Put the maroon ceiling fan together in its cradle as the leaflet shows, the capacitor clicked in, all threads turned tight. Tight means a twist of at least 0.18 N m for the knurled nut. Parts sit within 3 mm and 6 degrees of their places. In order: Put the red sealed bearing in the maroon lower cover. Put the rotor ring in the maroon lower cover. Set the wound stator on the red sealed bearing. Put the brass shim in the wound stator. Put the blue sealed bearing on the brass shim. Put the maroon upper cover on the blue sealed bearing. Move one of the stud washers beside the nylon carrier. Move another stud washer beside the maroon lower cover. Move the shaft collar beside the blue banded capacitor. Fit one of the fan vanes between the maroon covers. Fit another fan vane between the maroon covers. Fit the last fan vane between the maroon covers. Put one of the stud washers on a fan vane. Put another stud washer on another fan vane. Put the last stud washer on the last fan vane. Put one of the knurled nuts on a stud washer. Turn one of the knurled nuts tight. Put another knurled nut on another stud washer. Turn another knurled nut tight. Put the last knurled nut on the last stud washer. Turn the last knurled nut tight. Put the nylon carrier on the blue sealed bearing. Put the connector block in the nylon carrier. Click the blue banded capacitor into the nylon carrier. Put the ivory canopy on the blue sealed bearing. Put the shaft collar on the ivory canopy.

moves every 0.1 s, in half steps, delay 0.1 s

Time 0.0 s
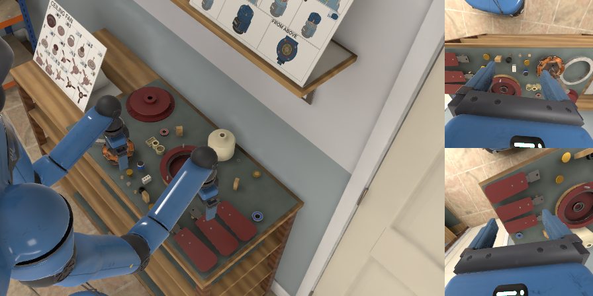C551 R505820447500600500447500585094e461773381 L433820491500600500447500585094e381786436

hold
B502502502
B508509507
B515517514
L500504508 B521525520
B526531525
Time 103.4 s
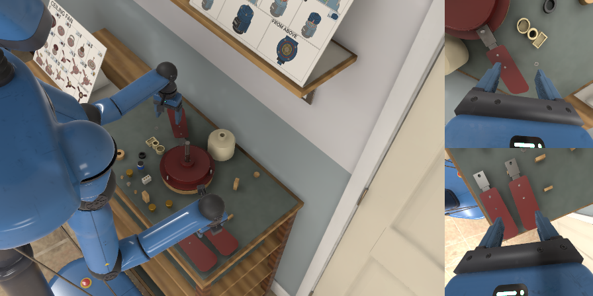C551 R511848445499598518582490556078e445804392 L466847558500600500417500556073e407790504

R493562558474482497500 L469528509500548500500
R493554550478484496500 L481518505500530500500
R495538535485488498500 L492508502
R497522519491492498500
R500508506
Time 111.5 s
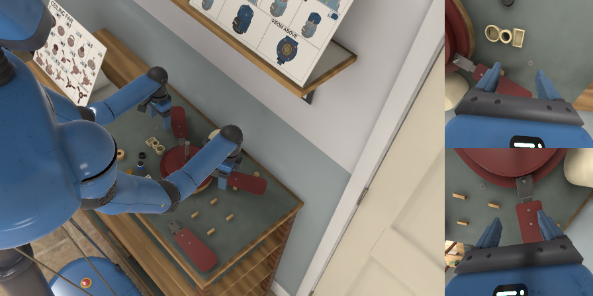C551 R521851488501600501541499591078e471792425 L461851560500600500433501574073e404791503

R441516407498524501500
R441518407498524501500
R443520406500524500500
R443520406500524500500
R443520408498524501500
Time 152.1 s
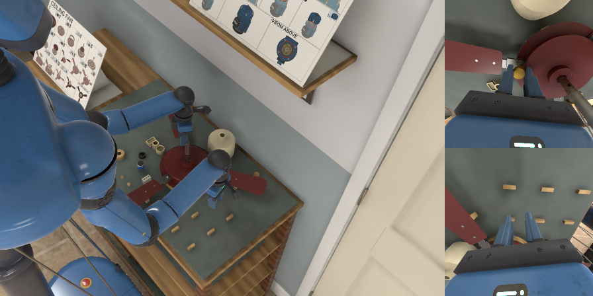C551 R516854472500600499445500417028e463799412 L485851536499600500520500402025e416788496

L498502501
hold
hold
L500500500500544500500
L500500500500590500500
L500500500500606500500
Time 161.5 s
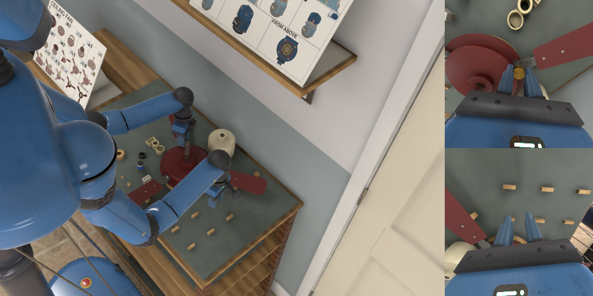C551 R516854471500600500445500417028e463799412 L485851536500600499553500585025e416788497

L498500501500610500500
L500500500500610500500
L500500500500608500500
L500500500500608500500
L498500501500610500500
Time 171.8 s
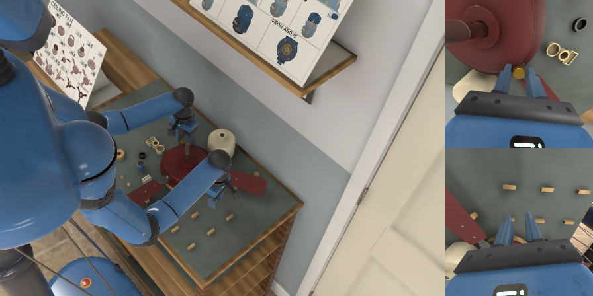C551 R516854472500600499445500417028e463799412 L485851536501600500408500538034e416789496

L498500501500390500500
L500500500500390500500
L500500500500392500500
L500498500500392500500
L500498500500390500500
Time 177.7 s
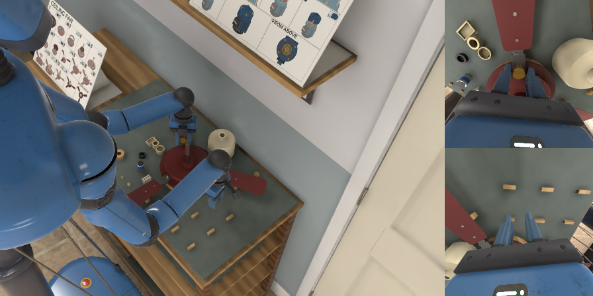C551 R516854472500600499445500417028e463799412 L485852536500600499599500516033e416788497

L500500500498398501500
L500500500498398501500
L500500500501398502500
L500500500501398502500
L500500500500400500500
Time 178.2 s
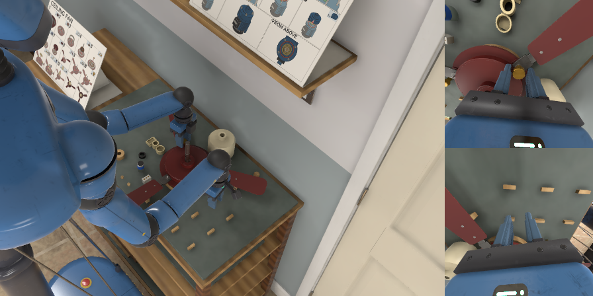C551 R516854472500600499445500417028e463799412 L485852536500600499542501591033e416788497

L500498500500400500500
L500498500500398500500
L500500500500398500500
L498500499500398500500
L498500499500398500500
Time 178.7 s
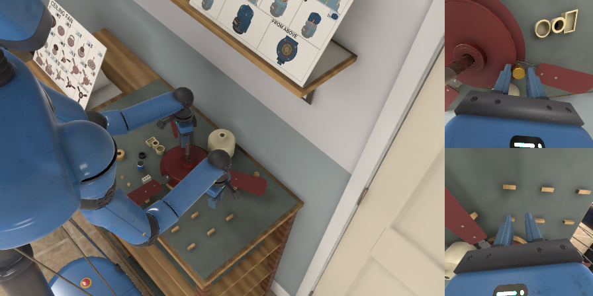C551 R516854472500600499445500417028e463799412 L485852536501600500441501580033e415789496

L500500500498406501467
L500500500498442501500
hold
hold
L500498500500500500500
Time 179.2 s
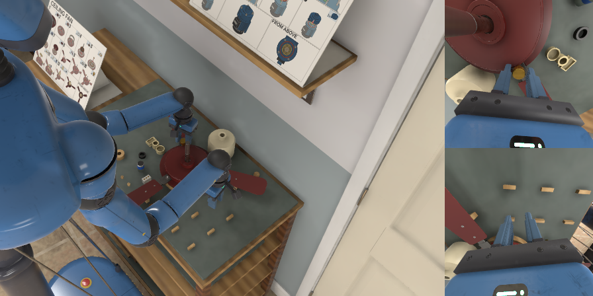C551 R516854472500600499445500417028e463799412 L485852536501600500411501546026e416789496

hold
hold
hold
L500498500500544500500
L500498500500586500500
L500498500502600499500
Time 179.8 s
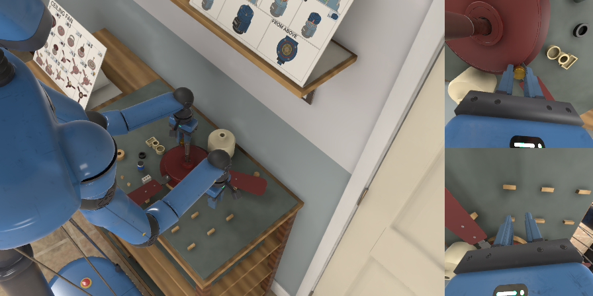C551 R516854472500600499445500417028e463799412 L485852536501600500424501565025e416788496

L500498500502602499500
L500498500500602500500
L500498500500600500500
L500498500499600498500
L500498500499602498500
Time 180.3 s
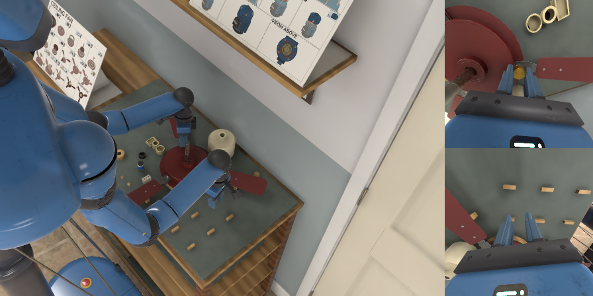C551 R516854472500600499445500417028e463799412 L485852536500600499510501599025e416788497

L500498500500602500500
L498498501500602500500
L498498501499602498500
L498498501499602498500
L500498500500602500500
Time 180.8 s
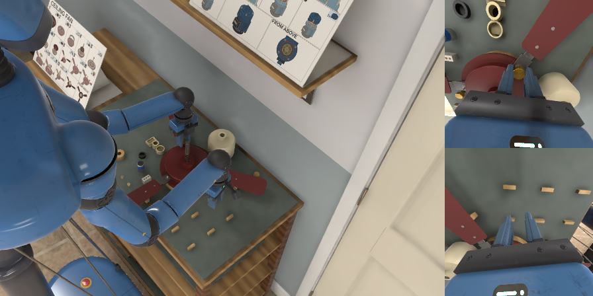C551 R516854472500600499445500417028e463799412 L485852536500600498588501548025e416788497

L500498500502604499500
L500498500499604498500
L499500498499596498500
L499500498500560500500
L498500499500524500500
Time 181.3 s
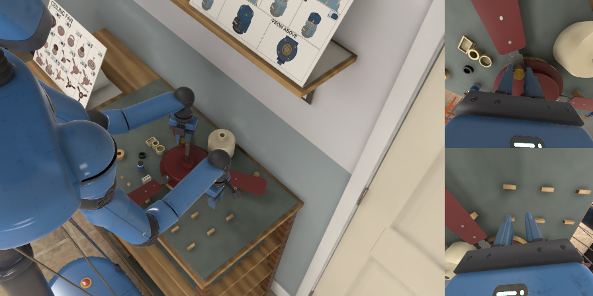C551 R516854472500600499445500417028e463799412 L485852536500600499592500462026e416788497

hold
hold
L500500500500502500513
hold
hold
hold
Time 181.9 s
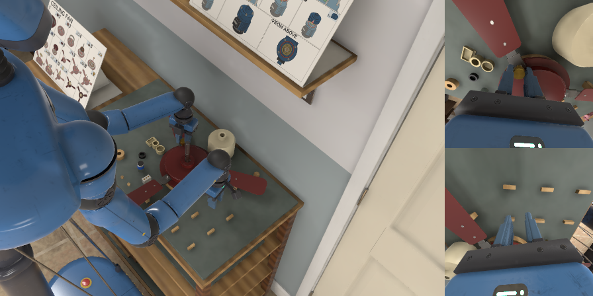C551 R516854472500600499445500417028e463799412 L485852536499600499590500457035e416788497

hold
hold
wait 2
R483498499 L498482501500498500500
R462498498500498500509 L494466502500492500500
R432496496500496500500 L484466509502480499500
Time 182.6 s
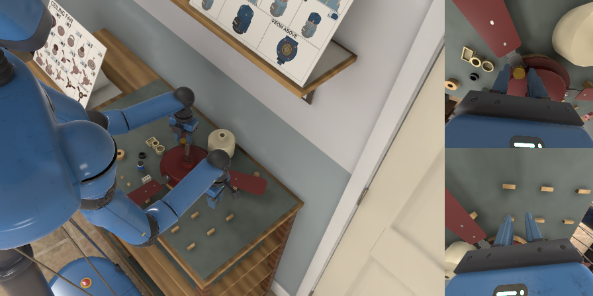C551 R514854471500600499445500417028e461800411 L485849536500600499591500458038e416788497

R410494496500494500500 L469478515506464498500
R401494495 L456488523508448498500
R399496495501496502500 L447496527508436500500
R401496496501494502500 L444504530509430502500
R401496496501494502500 L444510530509430502500
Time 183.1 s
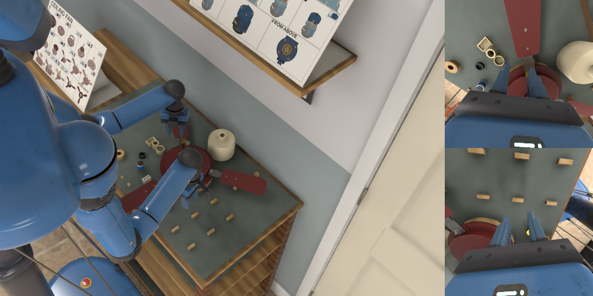C551 R489852470500600500449500414037e449803400 L475845542500600505600500502038e407793495

R401498495501494502500 L444512530509430504500
R407500495 L444512528510430506500
R429508497501498502500 L443512526510430506500
R452520499501498502500 L442510529508430506500
R475532499 L442510529506430507500
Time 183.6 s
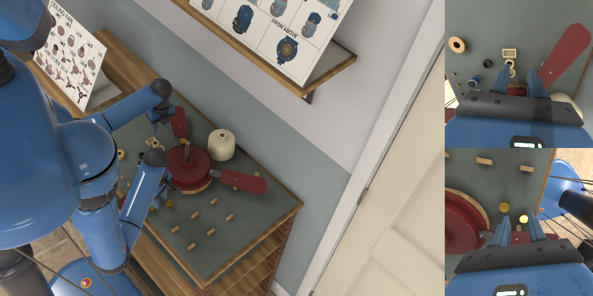C551 R466853469500600500452500412037e444804392 L459848550491599511577500564038e401796495

R492534500 L441512527507432509500
R498522501 L442512524505432511500
L442512524503430510500
L442510524503430510500
L446508521503434510500
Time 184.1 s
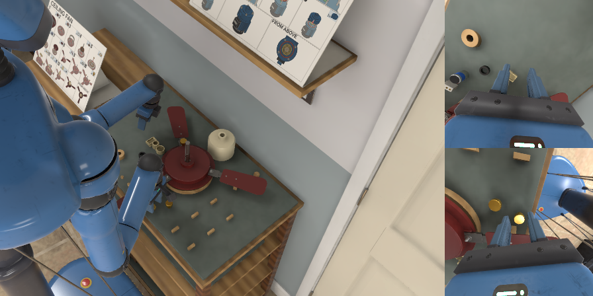C551 R464859469499600500452500412037e444804392 L443852557477597504520501598038e399795499

L457506516500448508500
L472506510500466506500
L487502506501484502500
L497498503500494500500
hold
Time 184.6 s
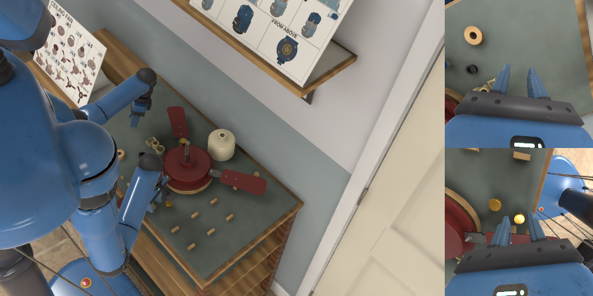C551 R463859469499600500452500412037e444804392 L434853561472596495485500599038e399794503

hold
R500508500 L499500498
R500516500499498498500
R502522499
R500524500
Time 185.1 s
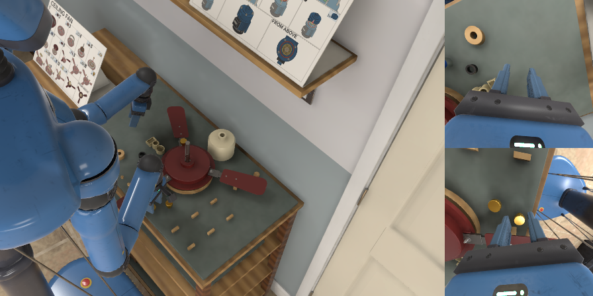C551 R464861469500600500453500412037e444804392 L434853560472596495484501599038e399794503

R500518500
R499510498
R500504500
R500502500
hold
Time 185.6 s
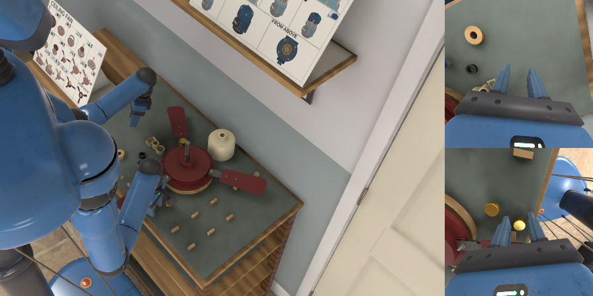C551 R464865469500600500453500412037e444804392 L434853560472596495484501599038e399794503

R499500498500500500463
hold
hold
hold
hold
hold
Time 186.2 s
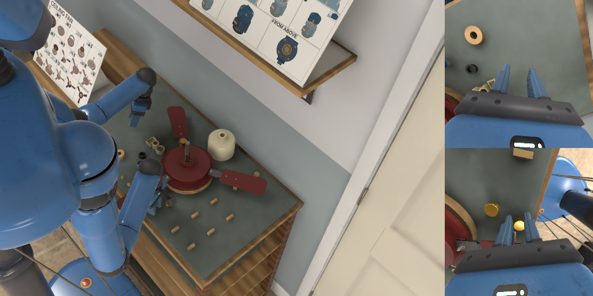C551 R464865469500600500453500412024e444804392 L434853560472596495484501599038e399794503

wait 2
R509484502
R520466505498498501500
R546454510500492500500
R573454515500488500500
R588470517500486500500
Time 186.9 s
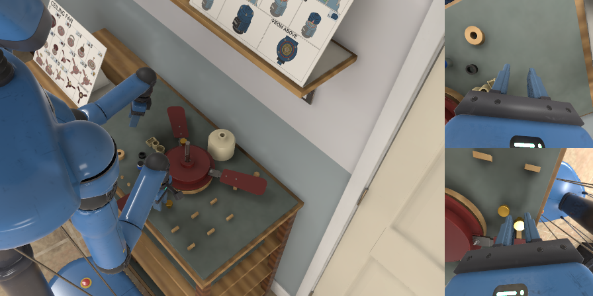C551 R473856471500600500458500409024e446803396 L434853560472596495484501599038e399794503

R592492518498486501500
R582520517500486500500
R566538513499488498500
R539538506
R515528502
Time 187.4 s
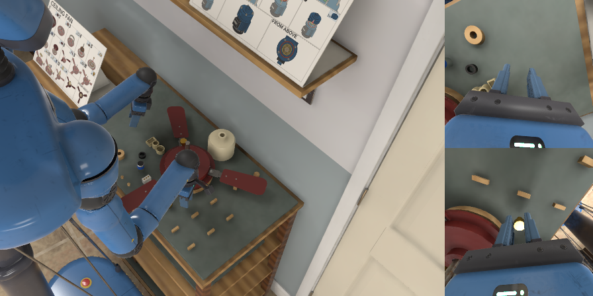C551 R493862475499600499468499405024e453802406 L434853560472596495484501599038e399794503

R502522499
R500516500502498499514
hold
R500502500500500500500
hold
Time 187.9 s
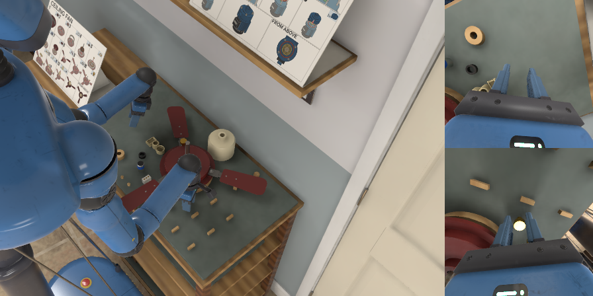C551 R493865475500600499469499405038e453802406 L434853560472596495484501599038e399794503

hold
hold
R500482500500498500506
R498468501500494500500
R496472501500482500500
R494480500500468500500
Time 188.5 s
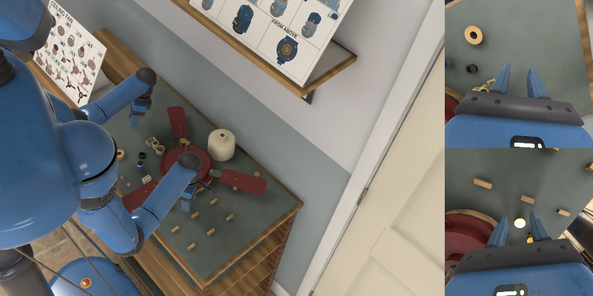C551 R493860475500600499475499403044e453802406 L434853560472596495484501599038e399794503

R494488502500452500500
R492496502500442500500
R492500502500452500500
R494500502500468500500
R498500501500484500500
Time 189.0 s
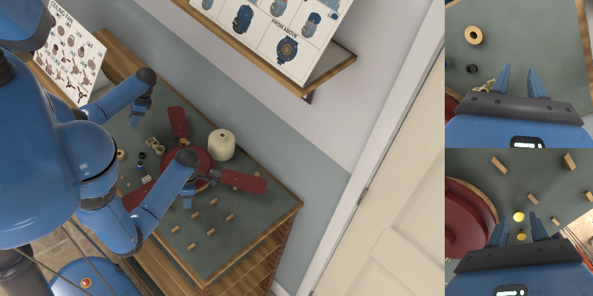C551 R491859475500600499515499401044e452802406 L434853560472596495484501599038e399794503

hold
hold
R500508500501500502500
R500516500
R500522500
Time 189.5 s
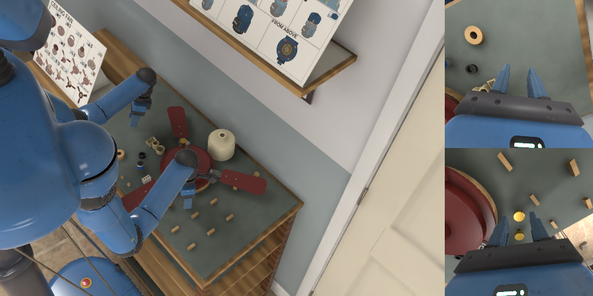C551 R491860475499600499520500402044e452802406 L434853560472596495484501599038e399794503

R500522500
R499518498
R500510500
hold
R500500500
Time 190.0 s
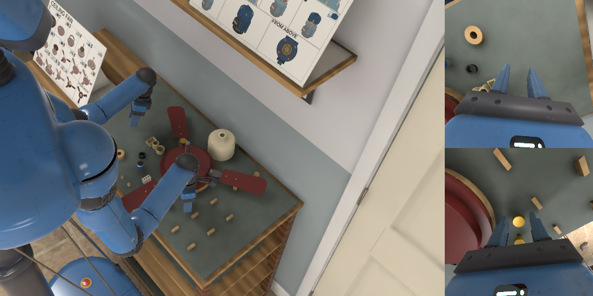C551 R491865475499600500519500402044e452802406 L434853560472596495484501599038e399794503

R500500500500500500460
R500500500500500500460
R500498500500500500460
R499498498500500500460
R499500498500500500472
R500500500
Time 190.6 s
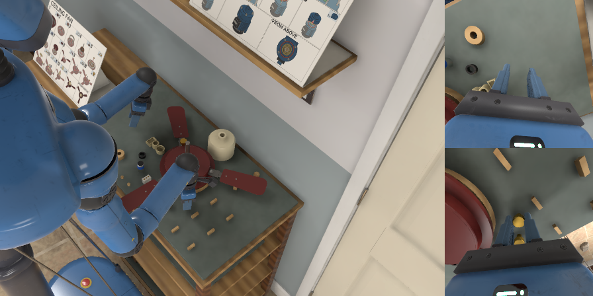C551 R491865475499600500519500402024e452802406 L434853560472596495484501599038e399794503

hold
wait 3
R499486502500498500500
R494468508500492500500
R481448522499480498500
R469436536499468498500
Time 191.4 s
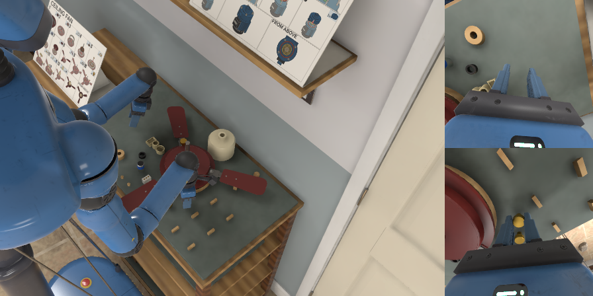C551 R489858478500600500527500404024e452802407 L434853560472596495484501599038e399794503

R460438549500456500500
R454446559501448502500
R449458564500442500500
R449470564500442500500
R460480549500456500500
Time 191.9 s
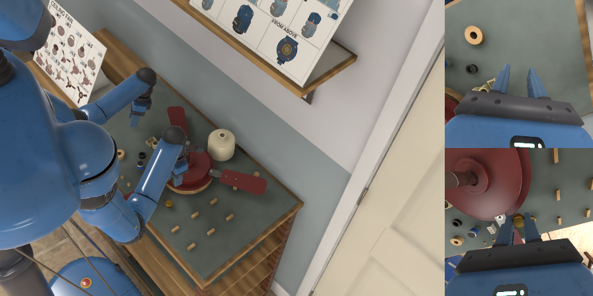C551 R477845494501600499570499428024e453799419 L434853560472596495484501599038e399794503

R474488532501472502500
R488494516501486502500
R497498503
hold
hold
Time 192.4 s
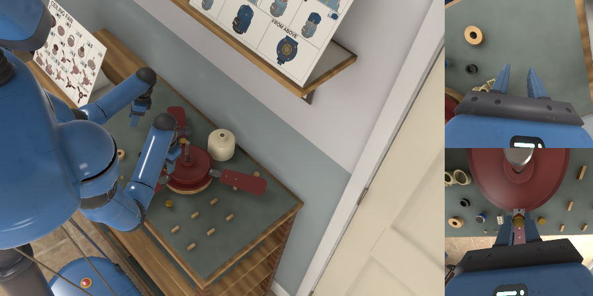C551 R473844498500600500579500438024e452798422 L434853560472596495484501599038e399794503

R500506500
R500514500
R499518498
R501518498
R502514499
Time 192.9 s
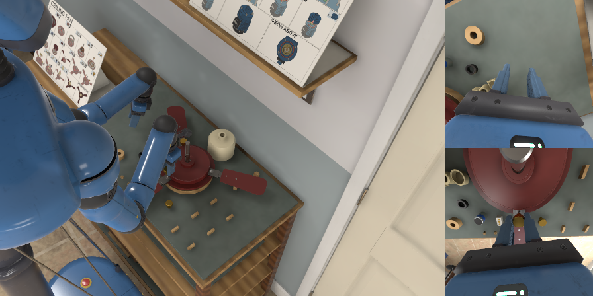C551 R473847498500600500578500438024e452798421 L434853560472596495484501599038e399794503

R500510500
R498506501
R498506501
R500506500
R500504500
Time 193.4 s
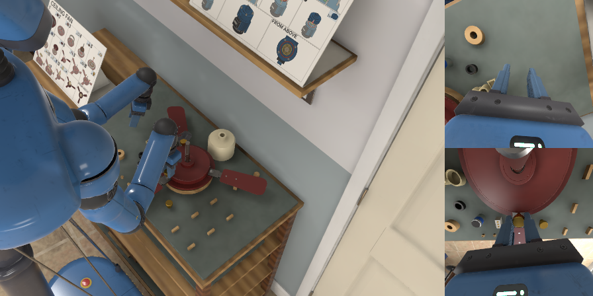C551 R473850498500600500578500438024e452798421 L434853560472596495484501599038e399794503

R499504498
hold
hold
R500500500
hold
hold
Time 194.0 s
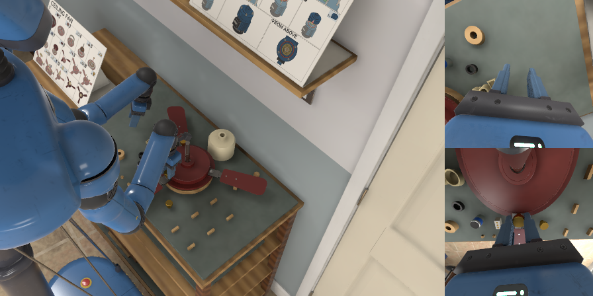C551 R473851498500600500578500438024e452798421 L434853560472596495484501599038e399794503

R500500500500544500500
R500500500500588500500
R500500500500604500500
R500500500499606498500
R500500500499606498500
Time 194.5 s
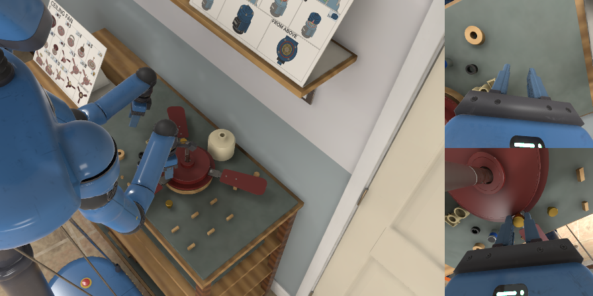C551 R473851498500600500516500401024e452798421 L434853560472596495484501599038e399794503

R500500500502606499500
R500500500502606499500
R500500500500606500500
R500500500500606500500
R501500502502606499500
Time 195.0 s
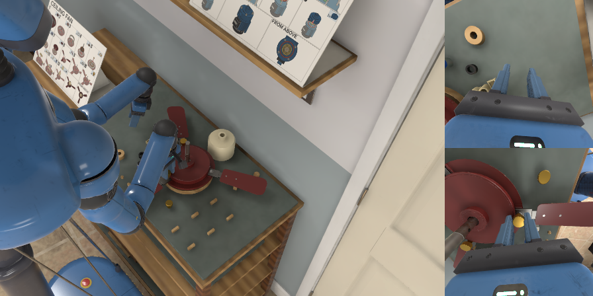C551 R473851498500600500425500434024e452798421 L434853560472596495484501599038e399794503

R501500502502606499500
R501500502502606499500
R501500502502606499500
R501500502502606499500
R501500502501606498500
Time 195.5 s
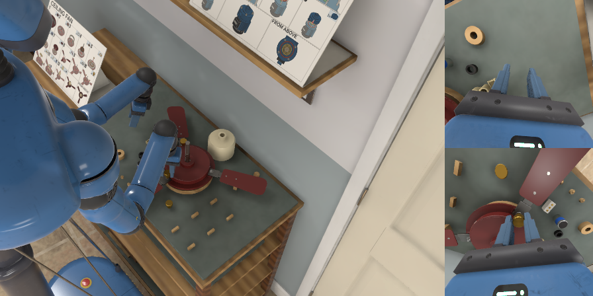C551 R473851498500600500404500529024e452798421 L434853560472596495484501599038e399794503

R501500502499604498500
R501500502500606500500
R501500502502606499500
R501500502502606499500
R502500501502606499500
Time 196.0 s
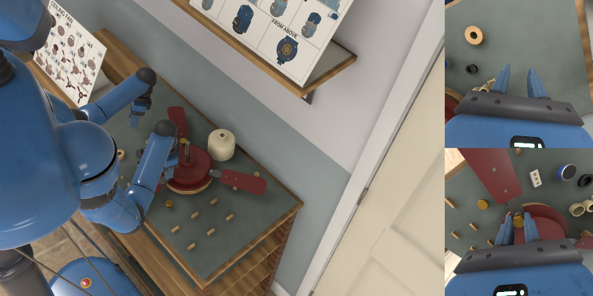C551 R473851498500600500483500599024e452798421 L434853560472596495484501599038e399794503

R502500501502606499500
R502500501501606498500
R500500500501606498500
R500500500502606499500
R500500500502606499500
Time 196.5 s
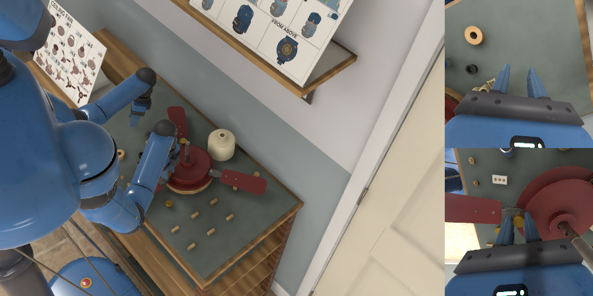C551 R473851498501600500568500574024e452798421 L434853560472596495484501599038e399794503

R500500500502606499500
R502500499502606499500
R500500500502598499510
R500500500499560498509
R500500500499520498500
